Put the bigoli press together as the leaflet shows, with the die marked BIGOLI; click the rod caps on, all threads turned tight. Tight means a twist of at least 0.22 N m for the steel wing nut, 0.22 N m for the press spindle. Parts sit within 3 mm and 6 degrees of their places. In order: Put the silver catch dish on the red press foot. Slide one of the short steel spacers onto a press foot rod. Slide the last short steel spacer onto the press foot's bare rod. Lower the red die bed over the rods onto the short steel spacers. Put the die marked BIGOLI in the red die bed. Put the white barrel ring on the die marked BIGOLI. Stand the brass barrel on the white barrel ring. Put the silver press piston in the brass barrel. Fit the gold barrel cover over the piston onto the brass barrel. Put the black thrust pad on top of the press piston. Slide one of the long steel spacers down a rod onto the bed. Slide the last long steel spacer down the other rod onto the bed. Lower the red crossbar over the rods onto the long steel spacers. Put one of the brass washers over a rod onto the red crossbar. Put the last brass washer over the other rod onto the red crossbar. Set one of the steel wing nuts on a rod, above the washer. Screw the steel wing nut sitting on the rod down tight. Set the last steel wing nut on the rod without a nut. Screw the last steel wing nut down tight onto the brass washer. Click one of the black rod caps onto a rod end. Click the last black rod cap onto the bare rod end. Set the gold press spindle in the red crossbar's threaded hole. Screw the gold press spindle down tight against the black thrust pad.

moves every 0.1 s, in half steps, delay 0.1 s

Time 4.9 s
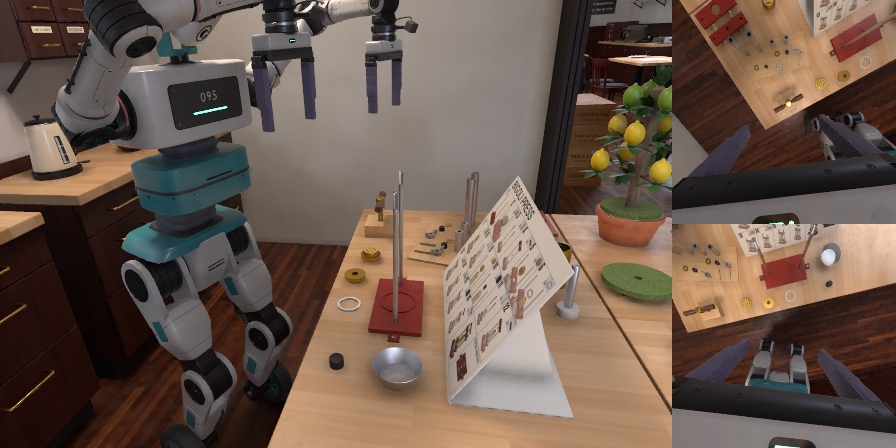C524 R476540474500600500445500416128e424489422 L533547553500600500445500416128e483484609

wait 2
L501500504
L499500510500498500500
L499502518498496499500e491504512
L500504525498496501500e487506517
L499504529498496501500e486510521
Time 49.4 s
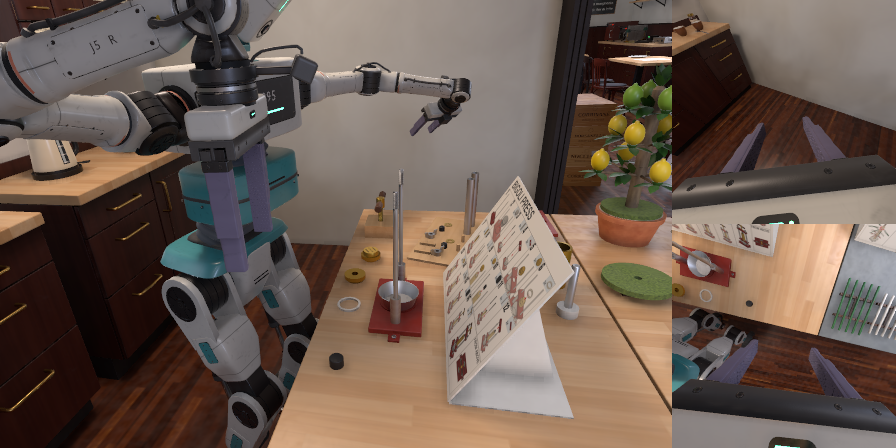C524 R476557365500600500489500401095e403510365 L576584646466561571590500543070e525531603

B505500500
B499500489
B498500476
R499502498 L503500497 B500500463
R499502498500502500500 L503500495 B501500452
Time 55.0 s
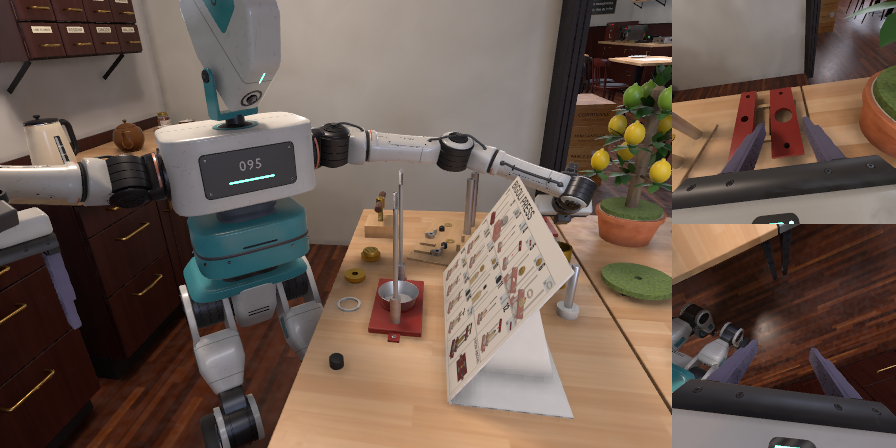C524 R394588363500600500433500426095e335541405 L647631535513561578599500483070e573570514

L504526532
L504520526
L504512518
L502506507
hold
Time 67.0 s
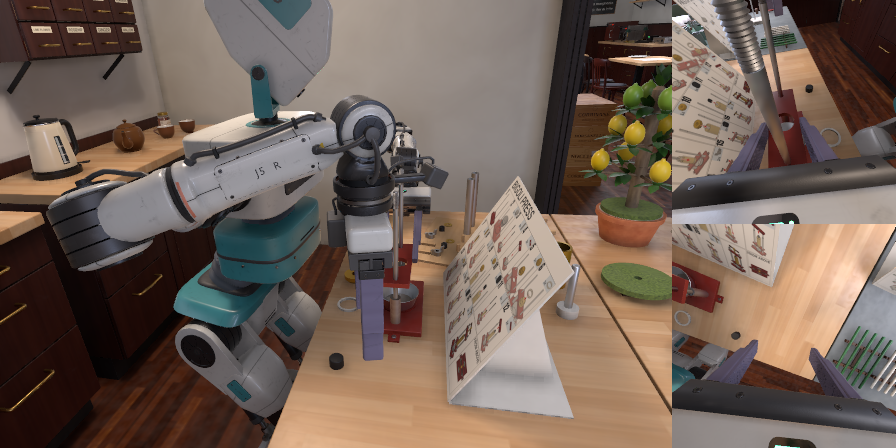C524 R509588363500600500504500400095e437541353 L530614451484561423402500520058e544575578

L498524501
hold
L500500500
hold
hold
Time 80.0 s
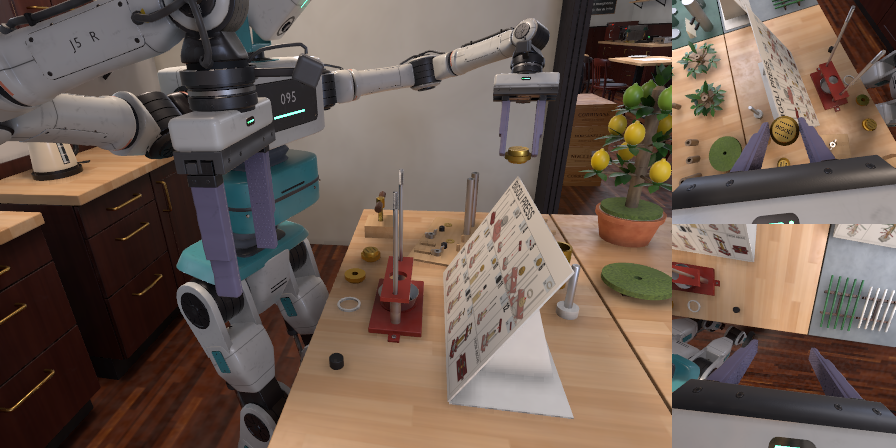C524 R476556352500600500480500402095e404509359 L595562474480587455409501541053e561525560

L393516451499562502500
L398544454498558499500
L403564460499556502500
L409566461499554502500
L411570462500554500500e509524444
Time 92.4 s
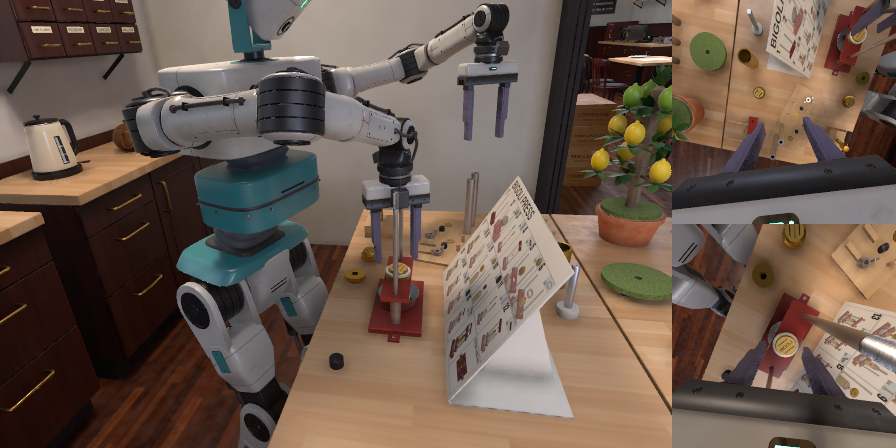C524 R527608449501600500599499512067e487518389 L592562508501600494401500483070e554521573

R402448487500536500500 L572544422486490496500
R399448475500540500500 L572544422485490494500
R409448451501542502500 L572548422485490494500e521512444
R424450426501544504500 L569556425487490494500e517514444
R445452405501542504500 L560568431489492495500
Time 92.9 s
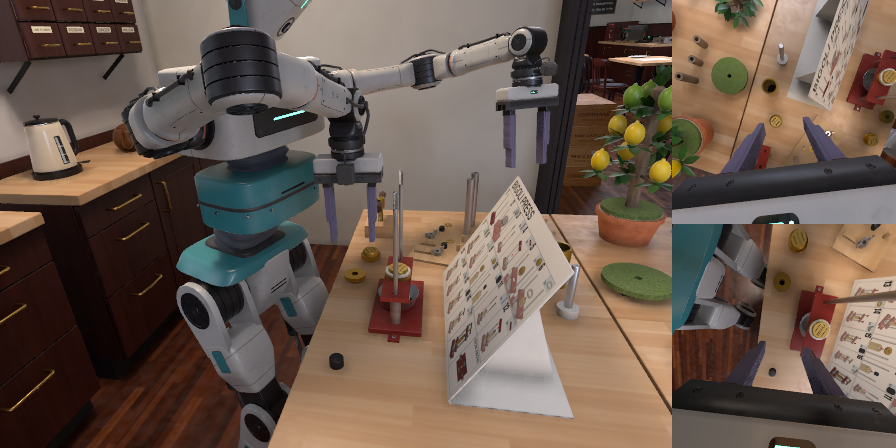C524 R503593443502600500598498479067e472505377 L611575487504598482404499474070e562524557

R462456395499538502500 L547582440491494494500
R469458390499536502500e381496448 L536594451493496494500
R469458390499534502500e380500460 L522598462
R469458388499534502500e386510470 L513592473
R469458388499536502500e395516481 L510580478
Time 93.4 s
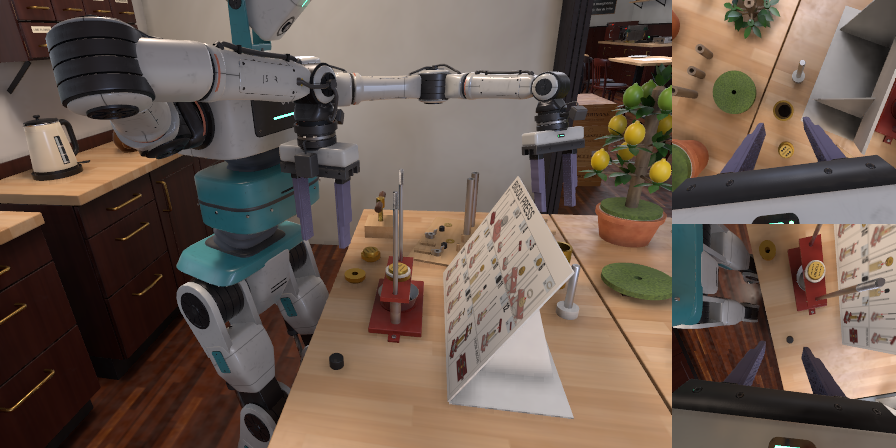C524 R492581415501600500584499446067e440503361 L623598472508597476405500469070e565533543

R469458388499536502500e406518489 L506560485
R470458387499536502500 L503538490
R470458387498536501500 L503516497
R470458387498534501500
R470458387499534502500 L500500500
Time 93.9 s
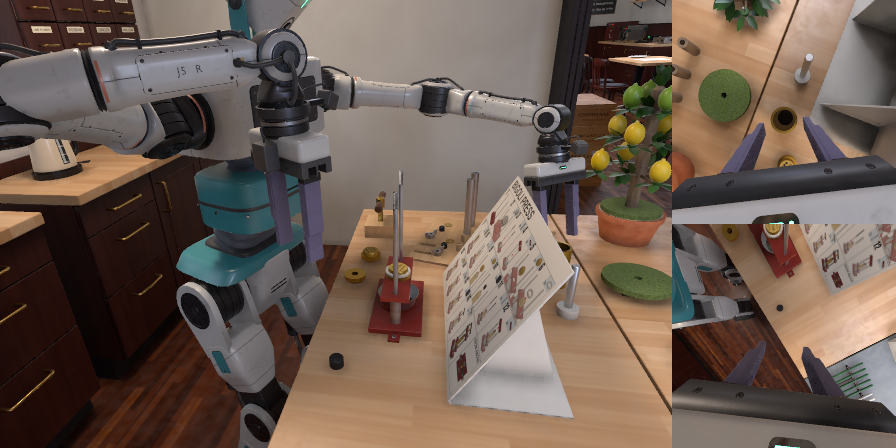C524 R484569385501600501561500421067e414509357 L624612469508597476405500469070e565539537

R471458391499536502500e464508505
R473462400498532501500e476500506
R476468411498528501500
R482478435498520501500
R490486458498512501500
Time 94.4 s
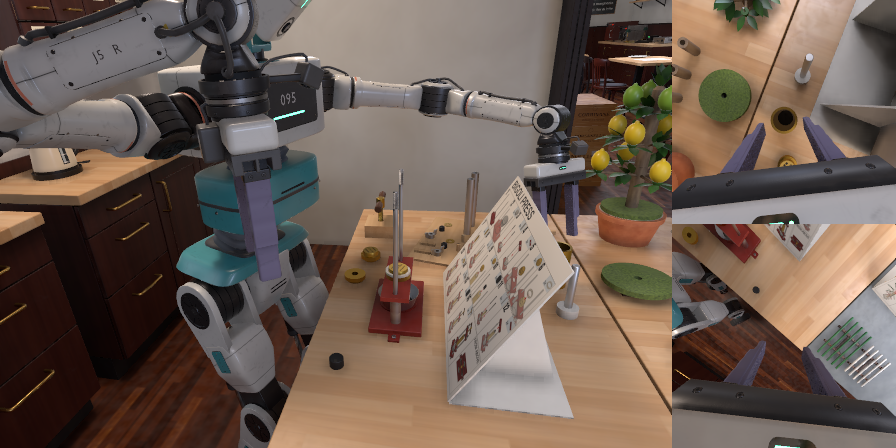C524 R477558358501600501535501406067e404512359 L624612469508597476405501469070e565539538

R495492478498506501500
hold
hold
hold
L502518494
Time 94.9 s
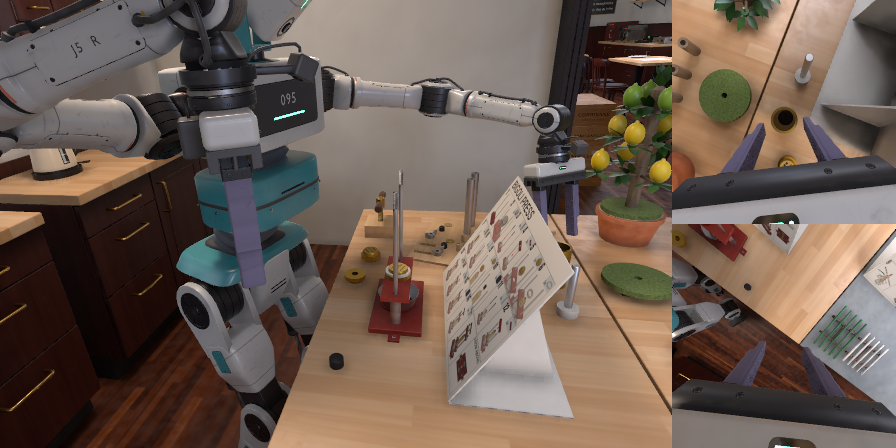C524 R475556352500600500530500405067e404512359 L624612469508597476405501469070e565539538

L503538490
L504550486500498500500
L504552486
L503542488500500500500
L502528492
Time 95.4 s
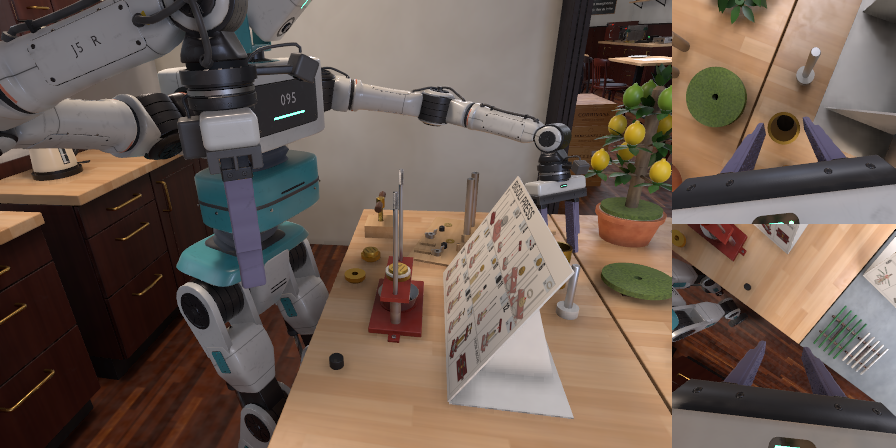C524 R475556352500600500530500405067e404512359 L625623466508597476405500468070e564544533

L501512496
hold
hold
L502500501500500500470
hold
hold
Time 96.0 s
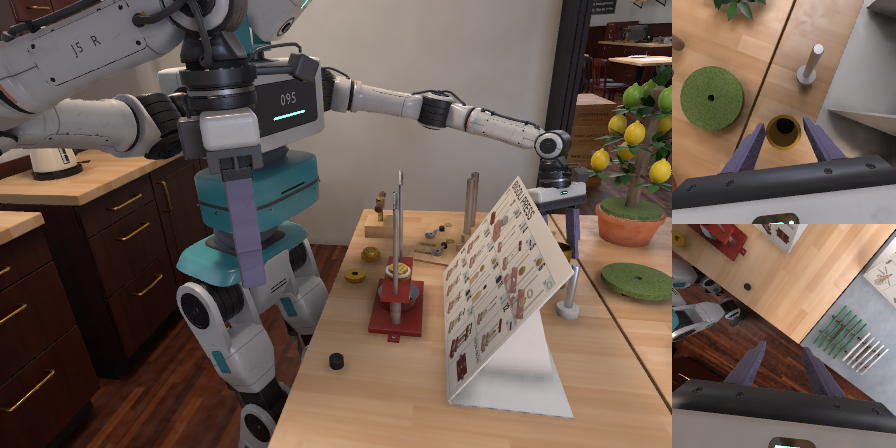C524 R475556352500600500530500405067e404512359 L625625465508597476405500469070e564546530

hold
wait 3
L500500500
hold
hold
L500478500
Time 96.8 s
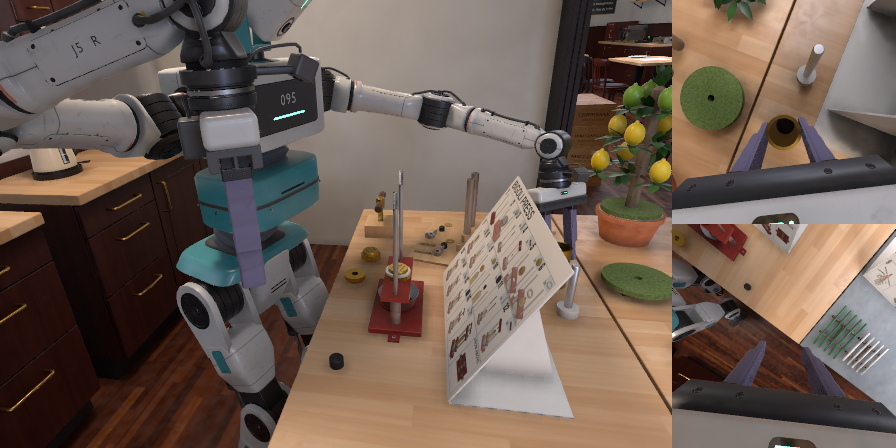C524 R475556352500600500530500405067e404512359 L625625465508597476405500469053e564546530

L500452500e505468514
L502414499
L498388499
L499374498
L500374500
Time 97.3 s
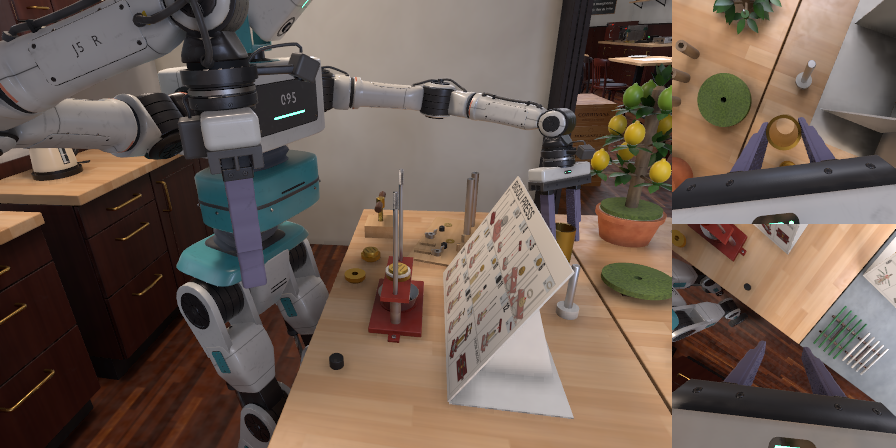C524 R476556352500600500530500405067e404512359 L625610465508597476405500469053e565538533

L500374500
L498374499
L495374497e496440493
L485378496498502499500e495440495
L456388493498508499500e495452511
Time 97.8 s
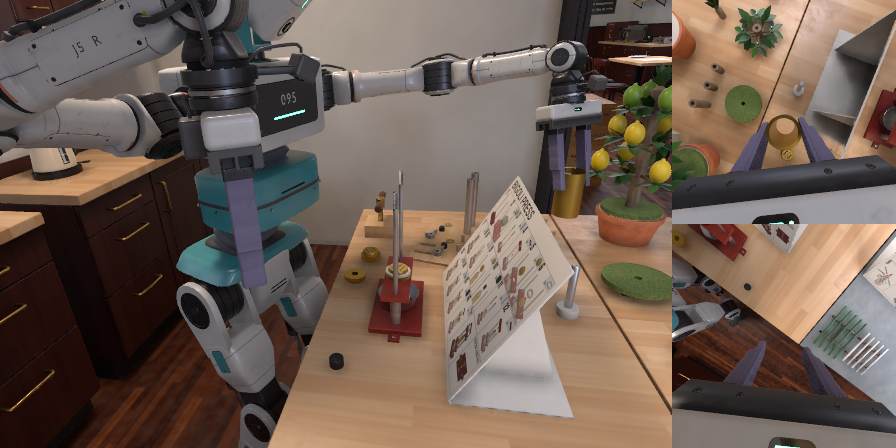C524 R476556352500600500530500405067e404512359 L625577465508597476405500469053e566524533

L429408487500512500500e493466525
L411434485500514500500e493476535
L401458484500514500500
L393472482499516502500
L389476481499518502500
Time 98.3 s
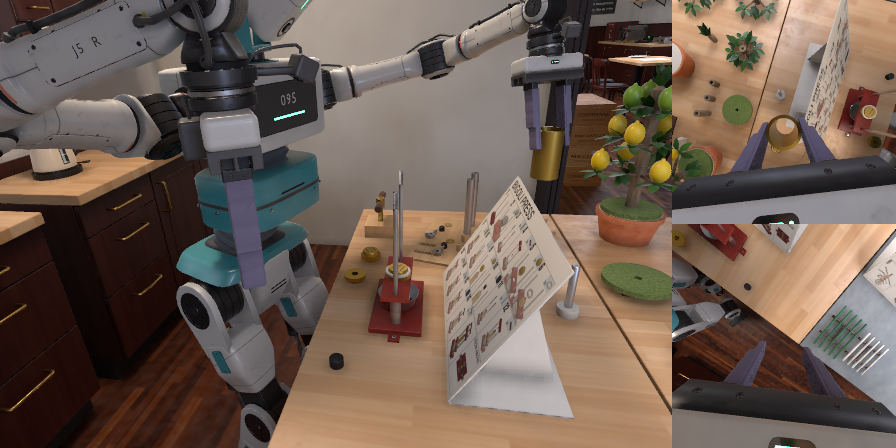C524 R476557352500600500530500405067e404512359 L606556462506597475402501478053e564515539

L383488481499520502500
L381502481499520502500e498498514
L383524481499518502500
L387544481499518502500
L395562483499518502500
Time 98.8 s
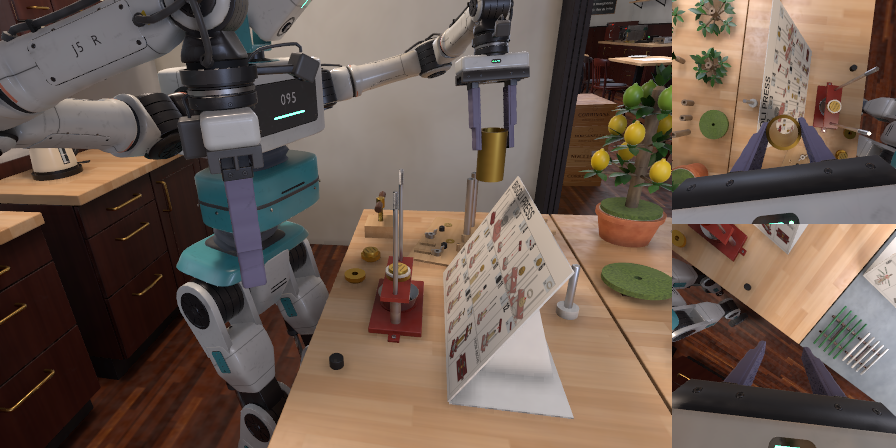C524 R476556352500600500530500405067e404512359 L575555457502597474400501495053e564515544

L403572485499516502500
L405576485501514502500
L405576483501514502500e506522479
L409574484499514502500
L417572486499514502500
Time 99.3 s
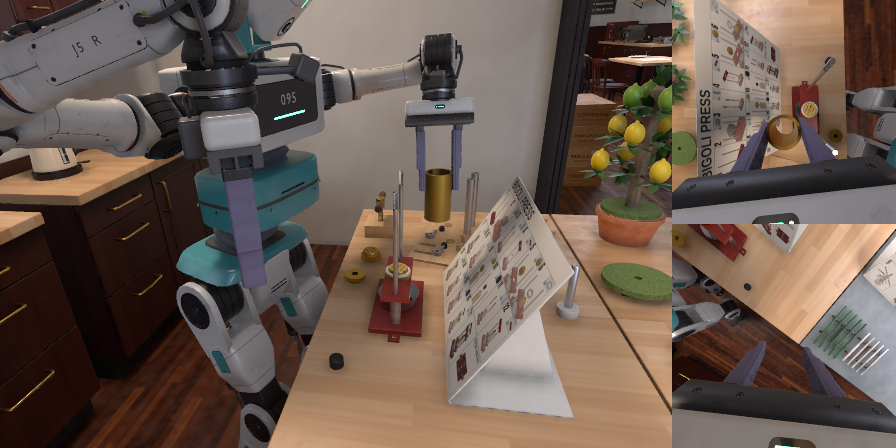C524 R476556352500600500530500405067e404512359 L548575452498597474400501510053e565522542

L427570487499512502500
L440564486500510500500
L460550487
L480534491499504502500
L495514497499502502500
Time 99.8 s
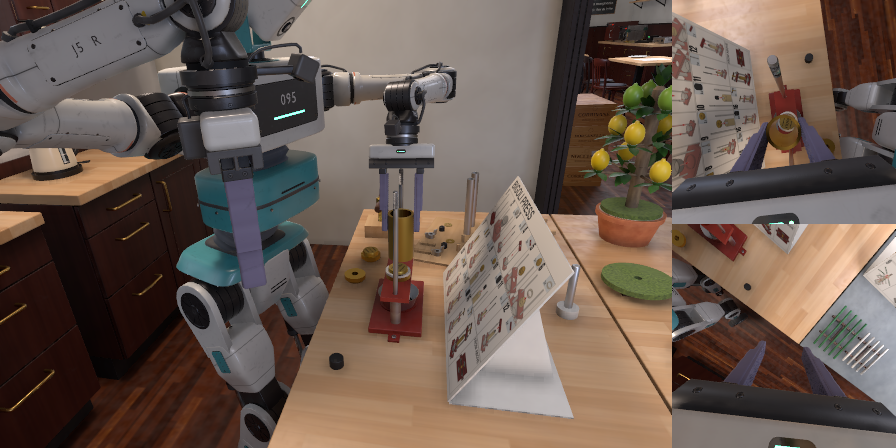C524 R476557352500600500530500405067e404512359 L530594448496597475402501519053e566530533

L500502500
hold
hold
L499504502
L498512501
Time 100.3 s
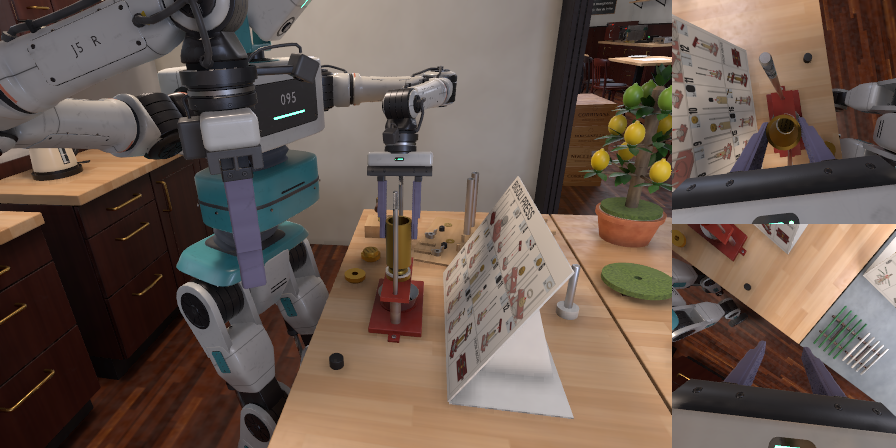C524 R476556352500600500530500405067e404512359 L529596447495597475402500520053e566532532

L498512501
L498508499
L500506500
L500506500
hold
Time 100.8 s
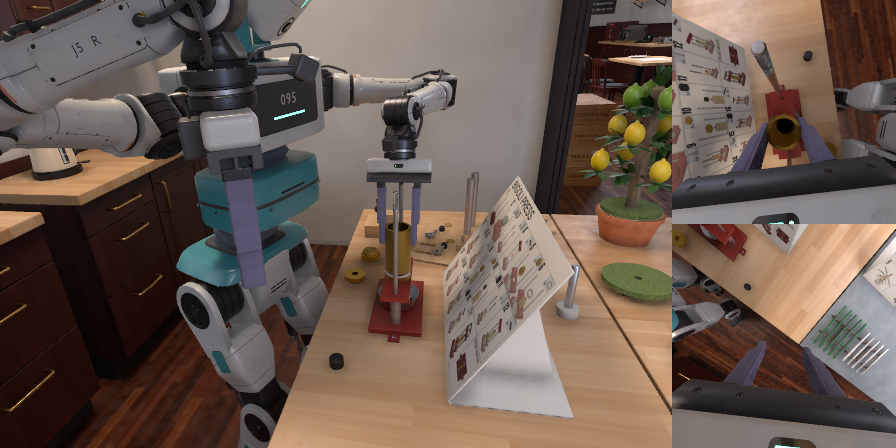C524 R476556352500600500530500405067e404512359 L529600447495597475402500520053e566534532

L500498500
hold
hold
L500502500500500500514
hold
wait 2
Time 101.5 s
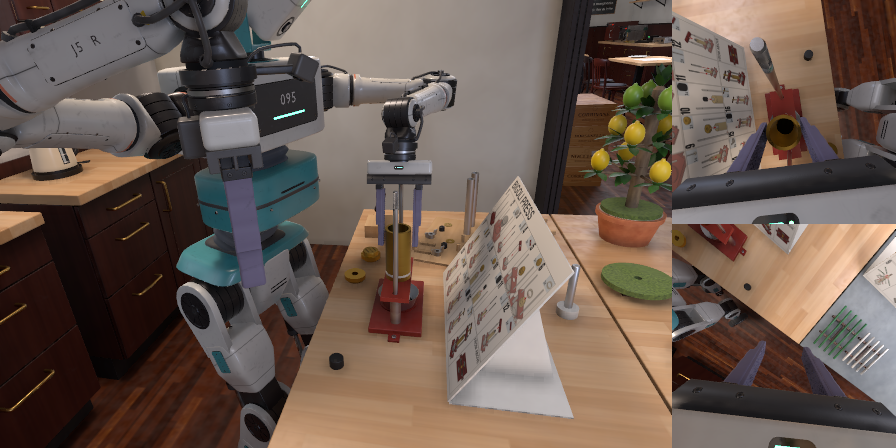C524 R475556352500600500530500405067e404512359 L529600447495597475402500520067e566534532

hold
hold
L500500500
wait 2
L501488502
L500476506
L500470508e500480506
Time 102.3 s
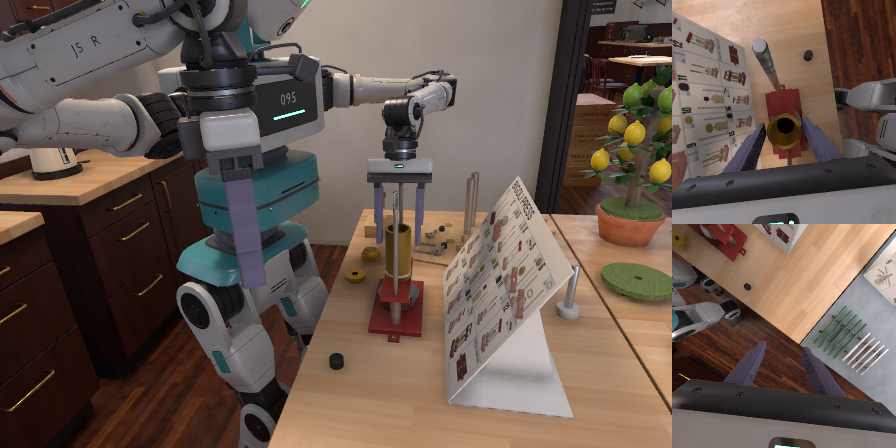C524 R475556352500600500530500405067e404512359 L529599448495597475402500520067e566534532

L502470507e502476509
L504472507
R500500500 L504472507
L513466506
L518468503498498499465
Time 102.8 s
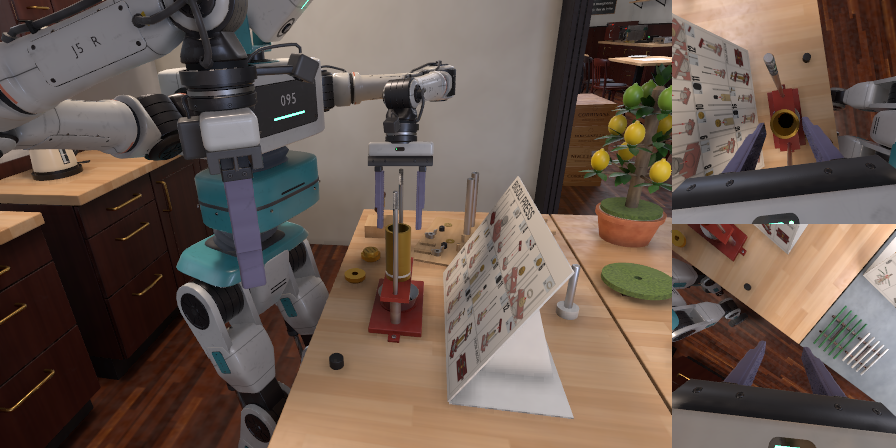C524 R475556352500600500530500405067e404512359 L530591450495597475402500520067e566529534

L512480501
L504494501500500500500
hold
hold
L500500500
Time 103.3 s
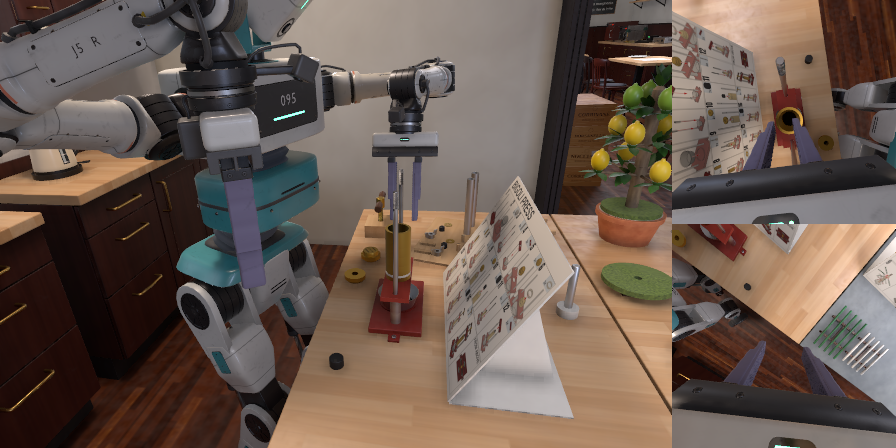C524 R475557352500600500530500405067e404512359 L532587450495596474402501520032e566527536

L506496500
L535474495498498501500
L567450491494496500500
L585436491494494500500
L591432491493494502500
L592432487491496502500
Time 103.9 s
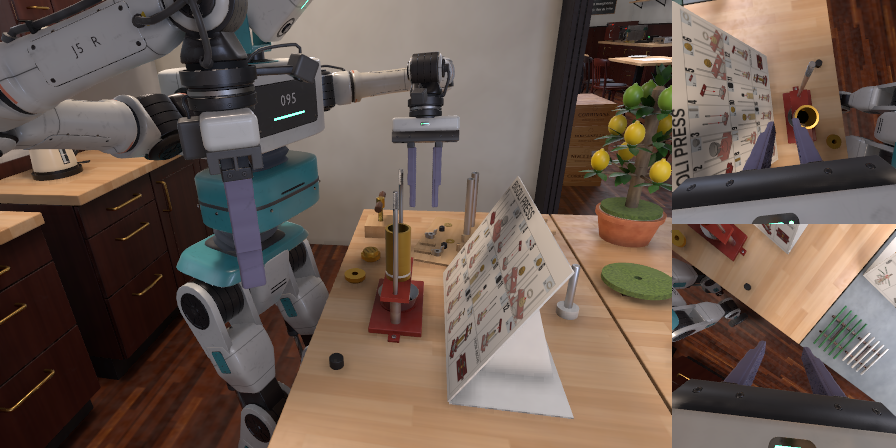C524 R475557352500600500530500405067e404512359 L545578449495595471401501517032e565525541

L594434488492496500500e497478510
L598442489492494500500
L603456488492492500500
L609480485490492499500
L614500485490494499500
